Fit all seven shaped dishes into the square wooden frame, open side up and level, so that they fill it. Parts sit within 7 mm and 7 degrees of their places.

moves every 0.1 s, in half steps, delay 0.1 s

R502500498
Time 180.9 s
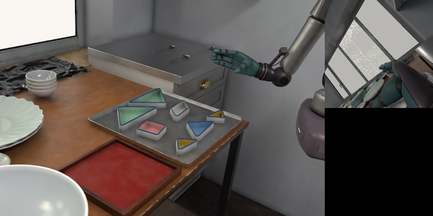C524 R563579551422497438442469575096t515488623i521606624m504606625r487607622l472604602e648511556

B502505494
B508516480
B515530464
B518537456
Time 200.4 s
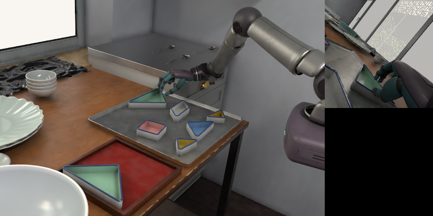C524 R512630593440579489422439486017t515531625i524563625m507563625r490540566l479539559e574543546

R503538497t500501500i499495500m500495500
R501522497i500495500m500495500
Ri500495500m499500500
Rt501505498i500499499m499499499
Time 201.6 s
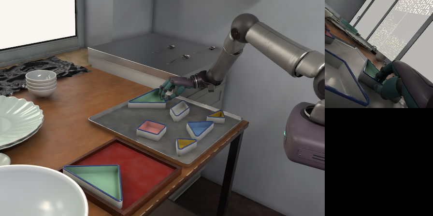C524 R513637592440580490422439487002t515539624i523556625m507556625r491540561l479539555e574548547

R493406468r500501497l500501498
R483414432
R473434397
R463462371r499501499l500501499e469428428
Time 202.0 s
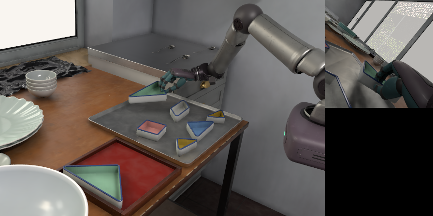C524 R512626589438578490423438487003t515539624i523557625m507557626r491541558l479540552e574538543

R461480357
R459492353
R461496351i499493498m499492496r500501499l500501499
R461496351499498503500
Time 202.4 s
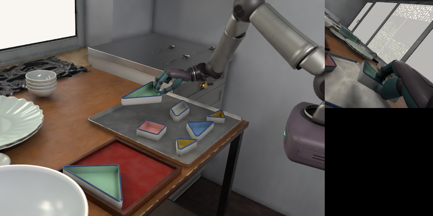C524 R506621569438578490423438487003t515539624i523556625m507557626r490542557l478541552e570527532

R461496351
R461498353
R461498353
R461498351
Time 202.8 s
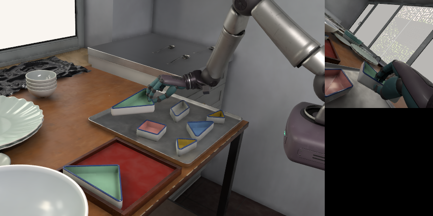C524 R499621547438578489424437487003t515539624i524557626m506557626r490542556l478542551e566521522

R461498351e478478425
R461496351
R461496353
R461496353
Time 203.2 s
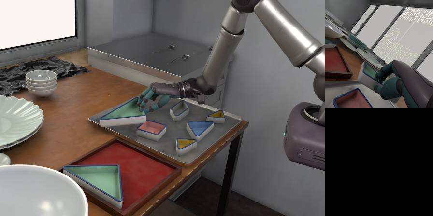C524 R493621525438578489424437486003t515539624i524557626m506557626r490542556l478542551e563517512

R461496353
R461498353
R462498354t503512496r500501500
R464498360
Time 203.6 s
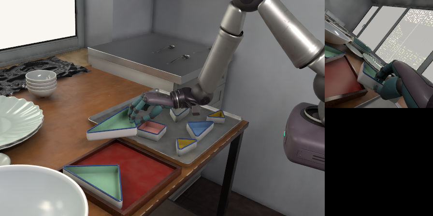C524 R486621502438578489424437486003t514538624i524557626m506557626r490542556l478542551e561515501

R467500370
R475504392
R482508419
R489506451
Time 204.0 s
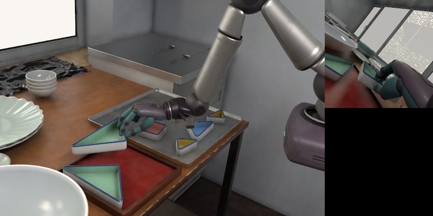C524 R481622482438578489423437486003t515538624i524557626m506557626r490543556l478542551e558515491

hold
hold
hold
hold
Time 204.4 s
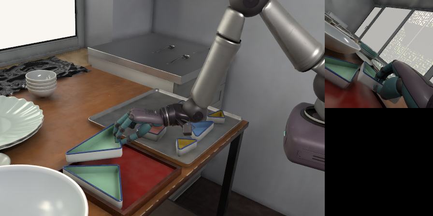C524 R479623476438578489423437486003t515538624i524557626m506557626r490543556l478542551e557516488

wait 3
R505496502
hold
hold
R503496503
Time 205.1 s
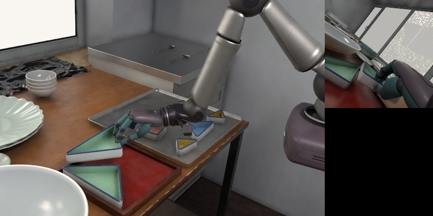C524 R479623476438578489423437486004t515538624i524557626m506557626r490543556l478542551e557516488

Rt503511497i498492497m499491495
hold
hold
R503506501498502507500e487516492
R504516501498504513500
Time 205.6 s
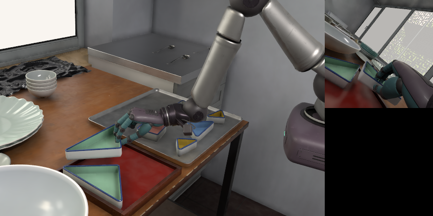C524 R479623476438578489423437486003t515538624i523557626m506556625r490543556l478542551e557516488

R504530501497506516500
R504540501497506516500
R504546501
R502548499
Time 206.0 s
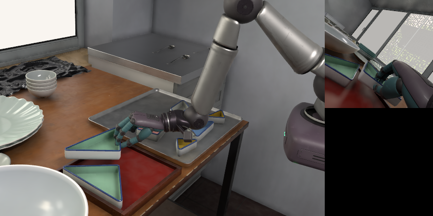C524 R479626476433574490427432489003t515538624i523557626m506555625r490543556l478542551e553522487

R497540497499502504500
R492530494t501512496i499492497m500493496
R492520494
R494512496501500502500
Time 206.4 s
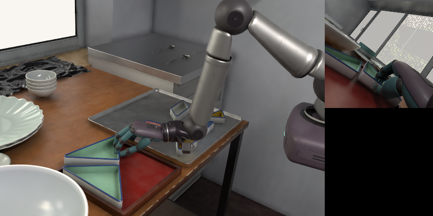C524 R479633476431572490429431490003t515538624i523557626m506555625r490543556l478542551e549529487

R499508498
hold
hold
hold
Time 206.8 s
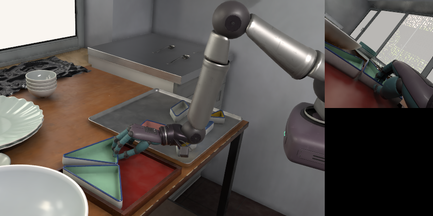C524 R478635475431572491429430490002t515538624i523556625m506555625r490543556l478542551e548531486

R503482501
R503468501499498498500
R503454503500496494500
R506450504500494489500
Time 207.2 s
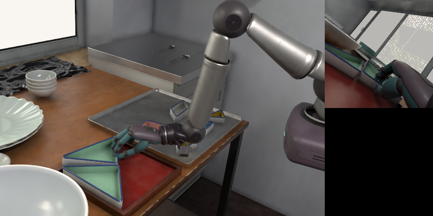C524 R477634475431572490429431490003t515538624i523556625m506555625r490543556l478542551e548530486

R506450506501492485500
R507452508500490483500
R506452506501490485500
R507458508501492485500
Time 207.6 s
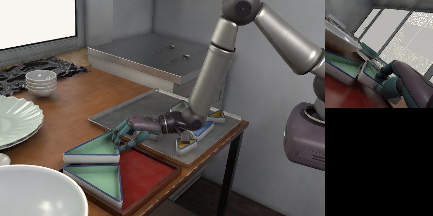C524 R478627475437577488424436487003t515538624i523556625m506555625r490543556l478542551e554521487

R506468504
hold
hold
hold
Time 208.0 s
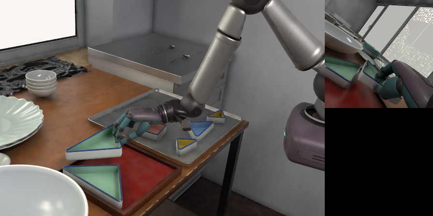C524 R479623476443581487421441484003t515538624i523556625m506555625r490543556l478542551e558514488

hold
R504508501500502506500
R506522500500504511500
R506538500500506513500
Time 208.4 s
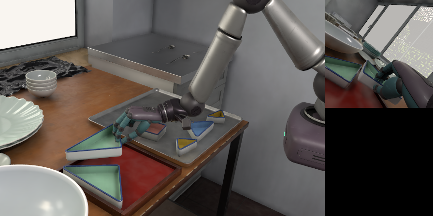C524 R479622476443581487421441484003t515538624i523556625m506555625r490543556l478542551e559514488

R504546501
R503548501501504508500
R500546500
R497536497
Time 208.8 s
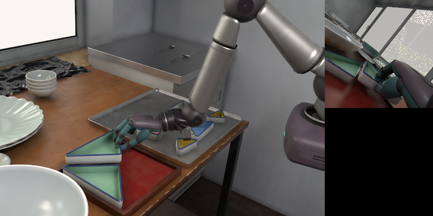C524 R479629476439578488423437485003t515538624i523556625m506555625r490543556l478542551e554521488

R492524494
R492514494
R495510498
R499506498
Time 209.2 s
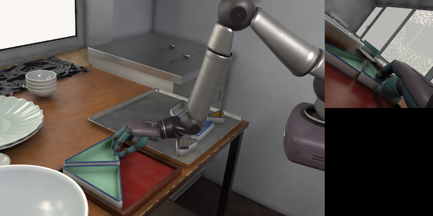C524 R478634475438577489424437486003t515538624i523556625m506555625r490543556l478542551e551526487

hold
hold
R503498501
hold
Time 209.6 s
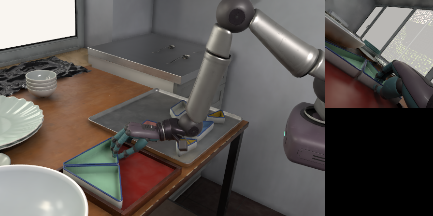C524 R477635475438577489424437486003t515538624i523556625m506555625r490543556l478542551e550527487

hold
R503498501500500500500t501506498i500497499m500497498
R503496501t501500500i500499500m500499500
Rt500498500i500502500m500502500
Rt500496500i500504500m500504500
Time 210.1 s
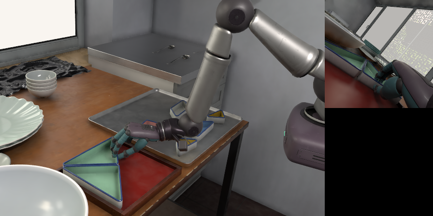C524 R477635475438578489424437486004t515537624i524556626m507556625r490543556l478542551e550527487

Rt500494500i500506500m500506500r500499502l500499501
Rt500494500i500506500m500506500r500500504l501497503
Rt500497500i500503500m500503500r500499504l500499504
Rr500497504l500499503
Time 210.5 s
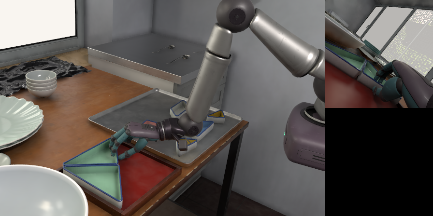C524 R477635475438578489424437486016t515531625i524562625m507562625r490542558l478541552e550527487

Rr500498504l500499505
Rr500499505
R503494501l501500504
R503476501l501500502
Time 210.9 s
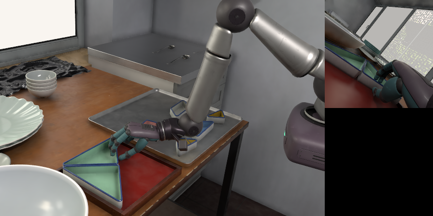C524 R477635475438578489424437486018t515530624i524563625m507563625r490540564l478539558e550527487

R506452504499500498500
R525432523495504491500
R549426544490508482500
R578442570487512475500
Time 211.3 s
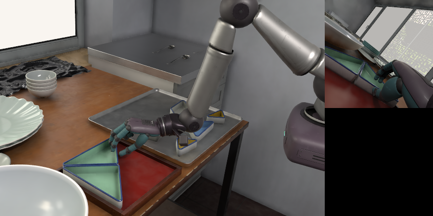C524 R478630476439578489423438486018t515530624i524563625m507563625r490540566l479539559e553522487

R597462589486512473500
R607482600486508473500
R613492605489506474500e558452558
R615496606490502476500e556460559
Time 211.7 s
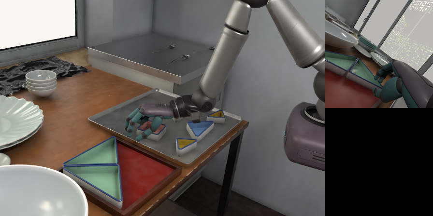C524 R490623487448585487415447495018t515530624i524563625m507563625r490540566l479539559e563510494

R617496605493500479500
R618498607496496482500
R617498605499494484500
R617498605502492487500
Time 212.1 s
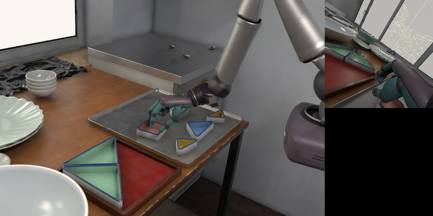C524 R508623503458589483410457497018t515530624i524563625m507563625r490540566l479539559e572504503

R617498605504492488500
R617498603507492489500
R618498603507494491500
R618500603510496492500
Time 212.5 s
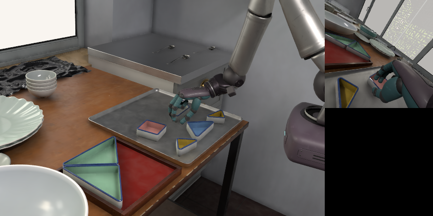C524 R525623519465592483407463493018t515530624i524563625m507563625r490540566l479539559e579502511

R618500603511498494500
R618500603513502493500
R618498601513504493500
R618498601512510492500
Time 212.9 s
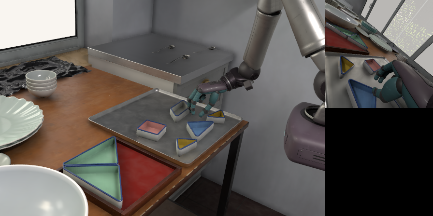C524 R543623535468594488406467490018t515530624i524563625m507563625r490540566l479539559e585501519

R615500600510512492500e528508537
R612508596509516490500
R603516589507518491500
R581526569507516491500
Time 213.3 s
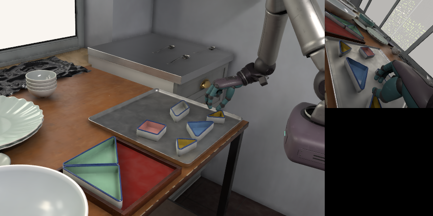C524 R560623550471596495405471494018t515530624i524563625m507563625r490540566l479539559e590502524

R559530547504512494500
R535526526
hold
hold
